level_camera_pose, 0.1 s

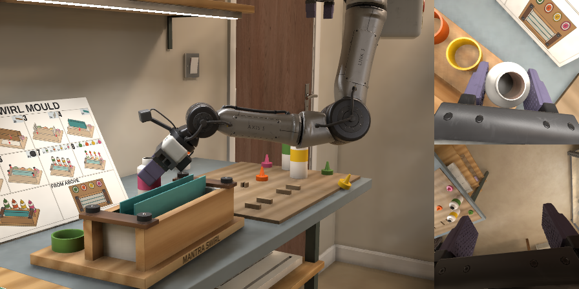R 380 -128 2193, 0 100 0, 73 0 69, 94. L -155 278 1275, -70 71 -4, -5 1 100, 50. Base. Camera 388, 0 16 99, 100 0 0
R595468798500600500573500569094 L461569569430571496495501600050 B500500500

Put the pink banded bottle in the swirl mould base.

L461570569430571496495501600066
